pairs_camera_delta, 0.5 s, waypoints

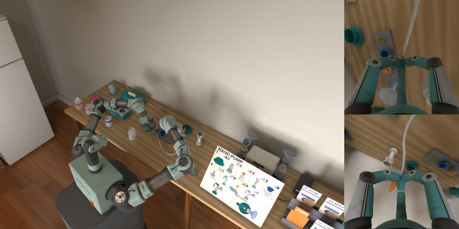R 60 125 1756, 37 33 87, -75 -45 49, 0, tips 0 -13 132, 6 2 135, -5 1 134. L -145 109 1889, 35 74 57, -35 67 -65, 0, tips 0 12 134, 5 -1 134, -4 -3 134. Base. Camera 1468, 1 -75 -67

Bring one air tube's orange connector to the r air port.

R: position x=+10 y=+25 z=+11 rotation rx=-0.1 ry=+0.0 rz=+0.0 grip=+6 thumb thumb_x=+0 thumb_y=+13 thumb_z=-9 index index_x=-19 index_y=-10 index_z=-18 middle middle_x=+19 middle_y=-10 middle_z=-18 | L: position x=-21 y=+98 z=+34 rotation rx=+4.1 ry=-10.9 rz=+17.0 grip=+7 thumb thumb_x=+0 thumb_y=-14 thumb_z=-11 index index_x=-20 index_y=+9 index_z=-18 middle middle_x=+18 middle_y=+11 middle_z=-18 | base forward=+0 left=+0 turn_left=+0.0
